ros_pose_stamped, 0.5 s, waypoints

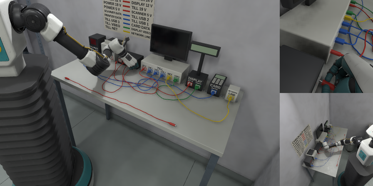R 364 -631 19, 42 -15 -89, -62 -76 -16, 0, tips 17 36 106, 18 56 108, 7 45 63, -10 43 56, -22 42 51. Base. Camera -871 -497 695, 80 -12 -59, -13 -99 3
pose: {position: {x: 0.3643, y: -0.6312, z: 0.0189}, orientation: {x: -0.910, y: 0.343, z: -0.231, w: 0.003}}
gripper: {position: 0.0002}
thumb: {thumb_x: 0.0173, thumb_y: 0.0355, thumb_z: 0.1061}
index: {index_x: 0.0185, index_y: 0.0560, index_z: 0.1082}
middle: {middle_x: 0.0065, middle_y: 0.0455, middle_z: 0.0626}
ring: {ring_x: -0.0100, ring_y: 0.0428, ring_z: 0.0558}
little: {little_x: -0.0219, little_y: 0.0421, little_z: 0.0509}
base: {forward: 0.0000, left: 0.0000, turn_left: 0.000}

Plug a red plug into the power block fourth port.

pose: {position: {x: 0.3663, y: -0.6330, z: 0.0223}, orientation: {x: -0.912, y: 0.339, z: -0.231, w: 0.005}}
gripper: {position: 0.0005}
thumb: {thumb_x: 0.0202, thumb_y: 0.0489, thumb_z: 0.0988}
index: {index_x: 0.0216, index_y: 0.0429, index_z: 0.0992}
middle: {middle_x: 0.0065, middle_y: 0.0451, middle_z: 0.0630}
ring: {ring_x: -0.0101, ring_y: 0.0431, ring_z: 0.0557}
little: {little_x: -0.0215, little_y: 0.0421, little_z: 0.0508}
base: {forward: 0.0000, left: -0.0002, turn_left: 0.000}
